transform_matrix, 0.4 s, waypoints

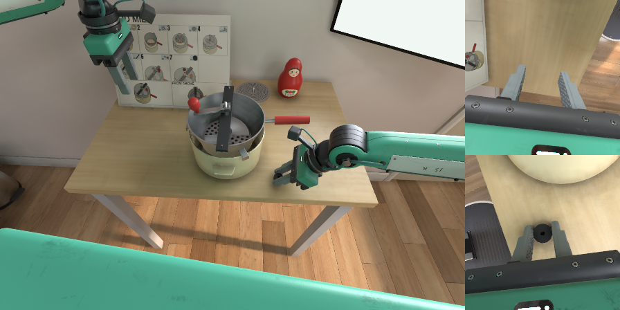R 459 -71 817, 7 54 -84, 99 -11 1, 27. L 539 331 1031, -1 -1 -100, -99 -12 1, 50. Base. Camera 128 12 1335, 60 9 -80, 15 -99 0
right matrix: 0.088 0.994 0.069 0.459 0.831 -0.111 0.545 -0.071 0.549 0.009 -0.836 0.817; gripper: 0.027
left matrix: 0.121 -0.993 -0.005 0.539 -0.993 -0.121 -0.005 0.331 0.004 0.006 -1.000 1.031; gripper: 0.050
base: 0.000 0.000 0.000

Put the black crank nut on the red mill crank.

right matrix: 0.088 0.994 0.069 0.459 0.831 -0.112 0.545 -0.070 0.550 0.009 -0.835 0.821; gripper: 0.000
left matrix: 0.121 -0.993 -0.006 0.539 -0.993 -0.121 -0.005 0.331 0.004 0.006 -1.000 1.031
